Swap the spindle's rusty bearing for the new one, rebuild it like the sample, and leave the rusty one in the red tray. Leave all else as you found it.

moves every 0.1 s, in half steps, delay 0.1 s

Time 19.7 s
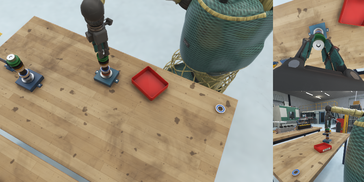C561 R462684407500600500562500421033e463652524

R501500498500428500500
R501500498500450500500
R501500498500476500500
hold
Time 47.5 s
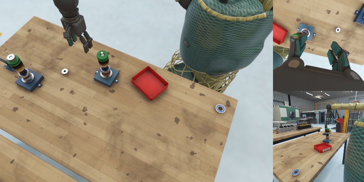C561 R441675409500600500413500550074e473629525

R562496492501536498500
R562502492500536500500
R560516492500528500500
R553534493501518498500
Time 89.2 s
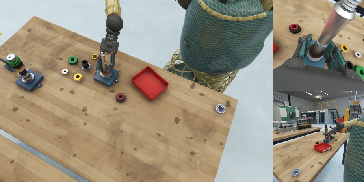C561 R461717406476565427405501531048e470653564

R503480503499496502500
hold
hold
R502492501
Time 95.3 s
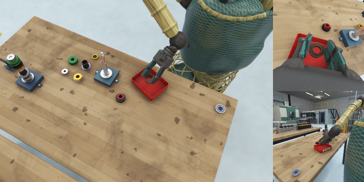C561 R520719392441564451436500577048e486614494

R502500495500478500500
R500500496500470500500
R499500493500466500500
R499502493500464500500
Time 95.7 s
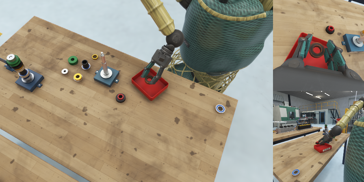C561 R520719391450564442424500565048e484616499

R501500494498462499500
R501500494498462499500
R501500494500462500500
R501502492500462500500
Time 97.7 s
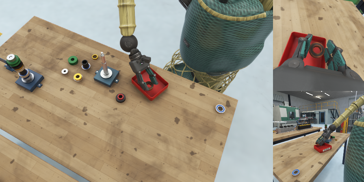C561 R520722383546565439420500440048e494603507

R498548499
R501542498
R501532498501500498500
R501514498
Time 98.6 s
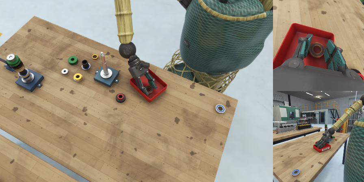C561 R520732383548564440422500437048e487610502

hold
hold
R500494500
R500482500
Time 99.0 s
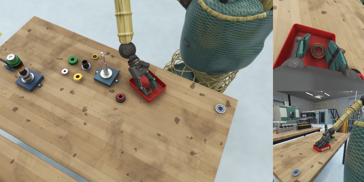C561 R520732383548564440422500437058e487611502

R502460501
R503436499500502500500
R512418497500506500500
R530410491500510500500
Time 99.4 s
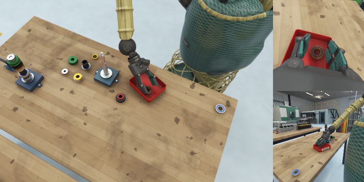C561 R520724383548564440422500438058e493604504

R553420484500510500500
R576440476500510500500
R589462471500512500510
R596478470500512500500
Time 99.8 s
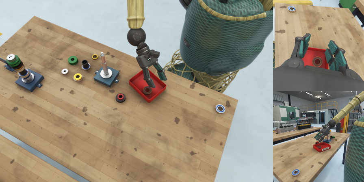C561 R531707379543564437417500444058e506592507

R599490469500512500500
R601498470498510499500
R601502470498510499500
R598504471498512499500
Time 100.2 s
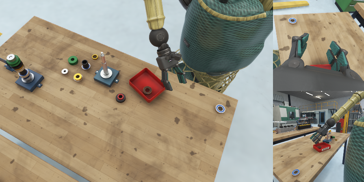C561 R552704373537565433412499452068e508591502

R602506471498512499500e454552441
R601506470498512499500e464552428
R601506468498510499500e478548416
R601506470501510498500e492542409
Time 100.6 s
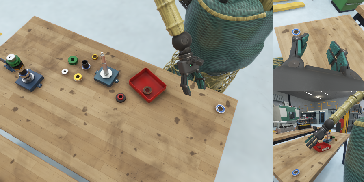C561 R574705366530565430408499460068e502600489

R601508470501512498500e509536404
R601512470498512499500e525530397
R598524471498510499500
R591538472498510499500
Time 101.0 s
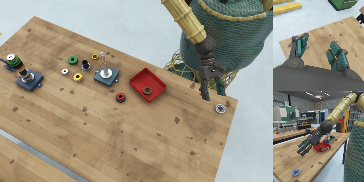C561 R596708360524565428405500468068e505606468

R573556477498510499500
R548568486498510499500
R525564493500508500500e514550434
R509546500500506500500e508532462
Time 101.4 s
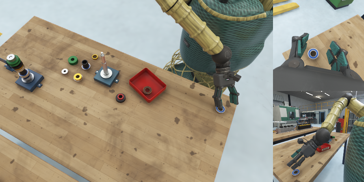C561 R611719355518564426403500476068e511618445

R504524502
R499508502
hold
hold
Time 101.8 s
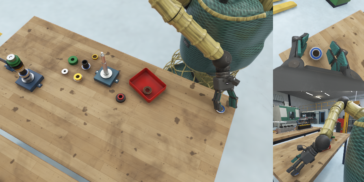C561 R613725354516564425402500479068e512622439

hold
hold
R497514501
R495526502
R495530502
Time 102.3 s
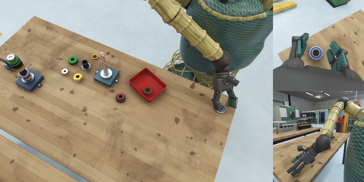C561 R612727355516564425402500479068e512623439

R498526504
R499516502
hold
R500500500
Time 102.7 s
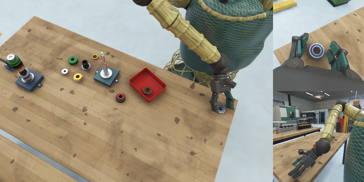C561 R612732355516564425402500479068e510628436

R500500500500500500460
R500500500500500500460
R500500500500500500460
R500500500500500500460
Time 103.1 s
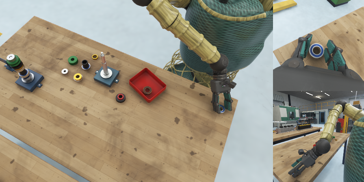C561 R612732355516564425402500479048e510628436

R500500500500500500490
R500500500500500500490
R500500500500500500490
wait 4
R500486500
R500470500
R500444500500506500500e517450527
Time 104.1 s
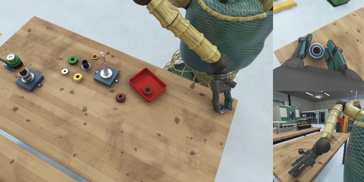C561 R612730355516564425402500479048e510627437

R499422502500510500500e526430540
R489406504500514500500
R475400507500516500500
R457404514500516500500
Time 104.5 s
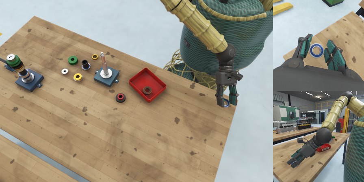C561 R610713356510564424401500487048e514614446

R444412519500514500500
R429424523500514500500
R419436526500516500500e481460599
R414446528500516500500
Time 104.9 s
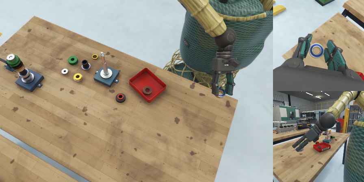C561 R597694360502564423400500498048e512601465

R408452530500516500500
R403458532499516502500
R403464532499516502500
R403470532500516500500
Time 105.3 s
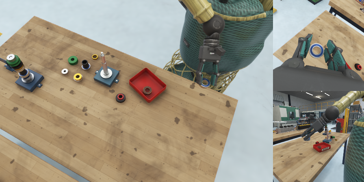C561 R576684367493564423400500510048e506597487

R399474532500516500500
R399476532502516501500
R400478533502518501500
R400480533499518502500
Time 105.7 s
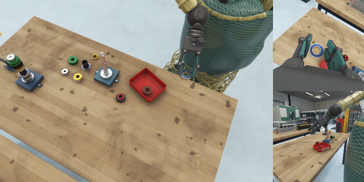C561 R554679374484564425402500521048e499598506

R398482534499516502500
R398486534500516500500
R400488533502516501500
R400488533502516501500
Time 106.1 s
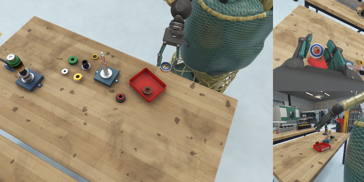C561 R532675382475564427406500533048e495601524

R398488534500516500500
R398490534499516502500
R398494534499516502500
R398494534500518500500
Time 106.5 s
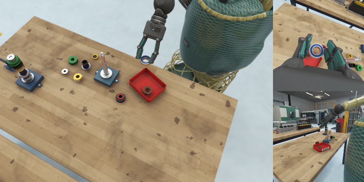C561 R510673390467564431410500543048e492606538

R398494534500518500500
R400496535502516501500e488528543
R399496532501516503500
R398498534499516502500
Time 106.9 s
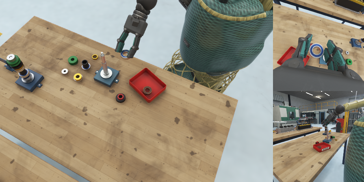C561 R487672397459564436416500554048e489612549

R400498533500516500500
R410502531500512500500
R421508526499508502500
R447516516
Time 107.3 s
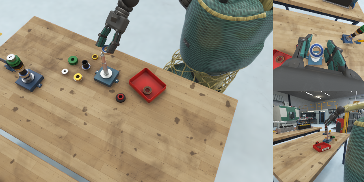C561 R466673404453564440421500562048e487618557

R474520508500502500500
R495514502
hold
hold
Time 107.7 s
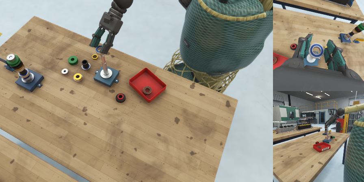C561 R461676406452564440422500563048e486621559

hold
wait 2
R501508498
R501522498
R500540500
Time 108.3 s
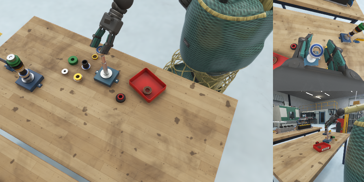C561 R461678406452564440422500563048e485621559

R500552500
R500562500
R500568500
R500560500
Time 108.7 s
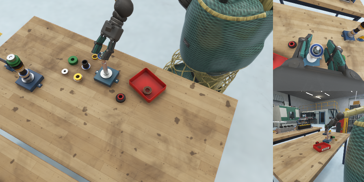C561 R461690406452564440422500563048e482625557

R500548500
R503542499
R501536498e484522491
R499542497503500499500e482524490
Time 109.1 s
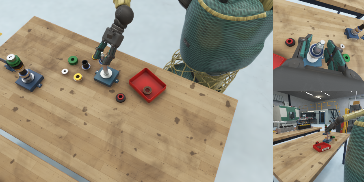C561 R461698406451563440422500563048e479630556

R497544497
R498532499
hold
hold
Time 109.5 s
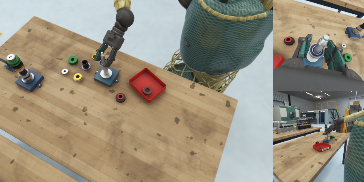C561 R461702406451563440422499563048e476633555

hold
R498512499494500504500
R500508500487500510500
R500516500490500507500
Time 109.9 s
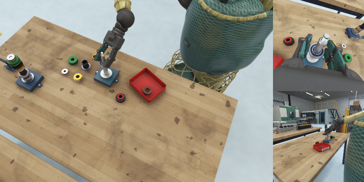C561 R461703406449560438422500563048e476634556

R498528499
R497550497
R497568497
R496574498
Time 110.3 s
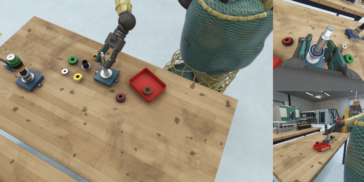C561 R461708406448557436422499563048e474639557

R498558499
R497560497
R497556497
R497546497
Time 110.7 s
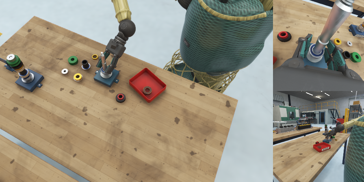C561 R461718406448556436422499563048e470646555

R497540497
R497530497
hold
hold
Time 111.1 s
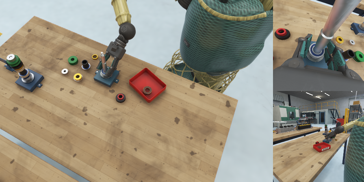C561 R461721406448556436422499563049e468649554

hold
R496512498
R497506497
R497500497
R497496497
R497494497
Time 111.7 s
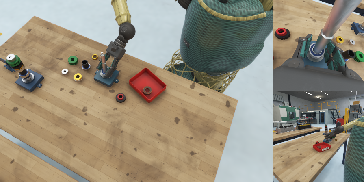C561 R461721406448557436422500563048e469649554

hold
hold
R498494499500500500517
hold
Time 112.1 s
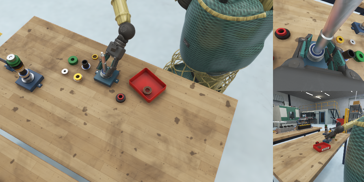C561 R461721406448557436422500563048e469648553

hold
hold
R503500503
R511500514
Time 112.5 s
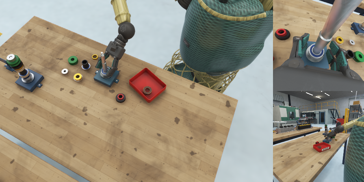C561 R461721406448557436422500563065e469648554

R526498531
R542496553
R538494567
R514494572
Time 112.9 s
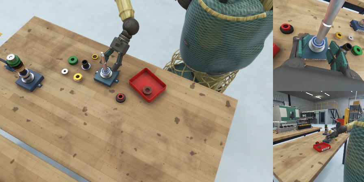C561 R468720415448557436422500563065e471648560

R479496569503500499488
R442496562504500495500
R416496557505500493500
R406494555506500496500
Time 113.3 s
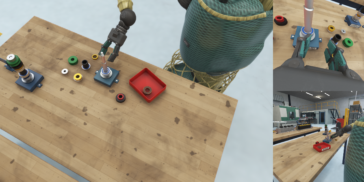C561 R460719429450559437422500563053e478650578

R415504550506502496500
R430518541506502496500
R450528529
R474532515503500499500
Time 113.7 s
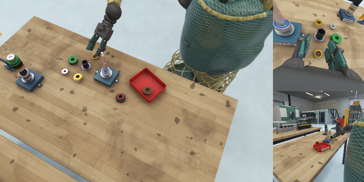C561 R443721439451563440422500563053e484650588

R492524503503500499500
hold
R503500499
hold
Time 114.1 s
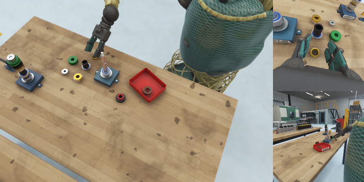C561 R441725440452564440422500563053e484652588

hold
hold
R501512498
R503524499
R502528501
